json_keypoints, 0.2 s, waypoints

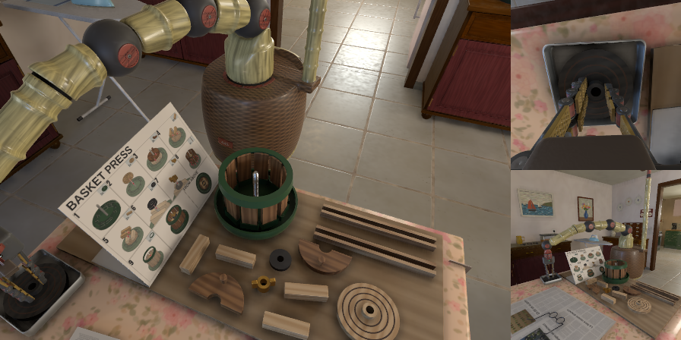R 859 -92 822, -1 0 -100, -100 -5 1, 29. Base. Camera 852 516 1519, -60 -36 -71, -52 86 0
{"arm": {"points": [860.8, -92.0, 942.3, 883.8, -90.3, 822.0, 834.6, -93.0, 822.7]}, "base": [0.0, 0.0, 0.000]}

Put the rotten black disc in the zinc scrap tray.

{"arm": {"points": [861.3, -92.3, 942.2, 891.9, -90.1, 821.6, 826.6, -93.7, 822.7]}, "base": [0.2, -0.1, 0.000]}
